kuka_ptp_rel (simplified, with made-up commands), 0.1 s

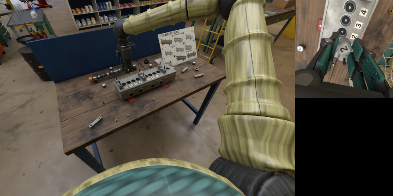R joints 123 32 50 93 -62 -69 -53, 805 -172 220, 1 0 -100, -99 -16 -1, 27. Torso joints 683. Base. Camera 124 -32 672, 63 -26 -73, -38 -92 0

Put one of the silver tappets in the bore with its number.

PTP_REL {A1 -0.14, A2 -0.02, A3 -0.12, A4 0.02, A5 -0.08, A6 0.25, A7 0.00}
GRIP(22.5)
